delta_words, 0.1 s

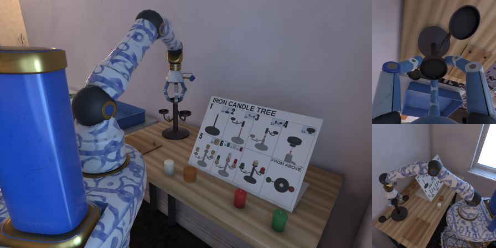R -52 316 1131, 0 100 1, -79 0 -62, 52, tips 0 -34 147, 28 16 146, -29 18 146. Base. Camera 511, 0 37 93, 100 -1 0

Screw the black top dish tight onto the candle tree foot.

R right 0 tipnear 1 cw 26 close 15t500519493i479488490m521487491
